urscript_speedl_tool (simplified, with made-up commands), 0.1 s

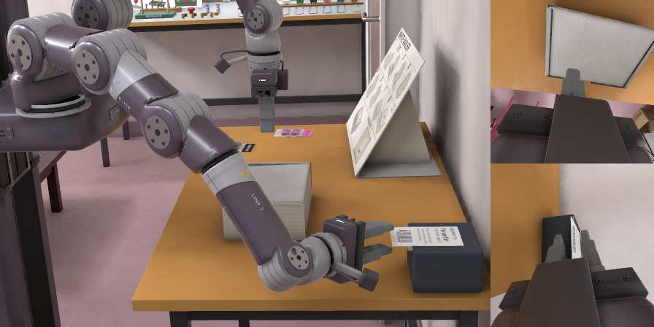R 197 572 1238, 75 13 65, 9 -99 9, 29. L 19 476 1601, -1 100 0, -13 0 -99, 0. Base. Camera 652, -2 33 94, 100 5 0

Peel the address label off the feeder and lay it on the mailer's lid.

right: speedl(in_tool([0.002, 0.003, 0.048, 0.00, 0.00, 0.00]), a=5)
right: rq_move(176)
left: speedl(in_tool([0.000, 0.000, 0.000, 0.00, 0.00, 0.00]), a=5)
left: rq_move(255)
set_base([0.000, 0.000, 0.00])
